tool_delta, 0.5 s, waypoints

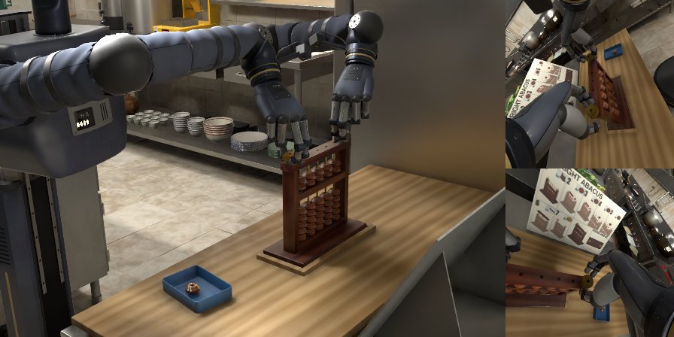R 57 384 1133, 0 100 0, 47 0 -88, 31, tips 17 24 123, 24 71 125, 7 71 124, -10 42 56, -22 41 51. L 176 384 1270, 0 100 1, 37 -1 93, 35, tips 15 -22 124, 24 -72 125, 7 -73 125, -10 -39 63, -21 -38 57. Base. Camera 614, -1 34 94, 100 3 0

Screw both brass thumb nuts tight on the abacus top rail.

R498499500500500387503t499498501i500501500m500501500r500498506l501498507 L503497498501500391499t500500500i501501500m500501500r500499503l500499502 B500500500
